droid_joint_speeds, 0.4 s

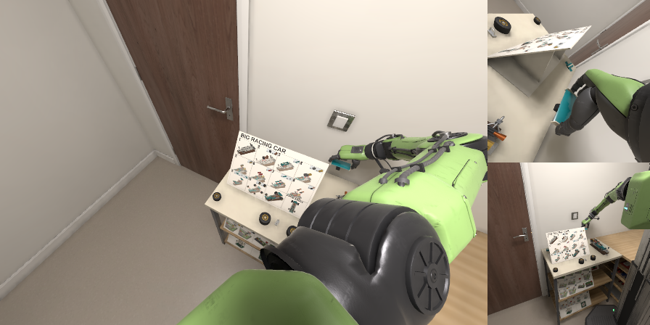R joints -51 78 48 46 48, 230 -695 206, 12 -24 -96, 90 44 1, 54, tips 14 0 124, 15 93 126, 6 45 63, -11 43 56. Torso joints 900. Base. Head -38 52. Camera 109 -47 848, 49 -38 -79, -61 -79 0

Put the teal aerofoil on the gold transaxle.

[-0.01, -0.34, -0.25, 0.21, -0.30, 0.60, 0.002, 0.000, 0.002, 0.000, 0.000, 0.000, 0.000, 0.000, 0.000, 0.000, 0.000, 0.000, 0.000, 0.000, 0.000, 0.000, 0.00, 0.00]
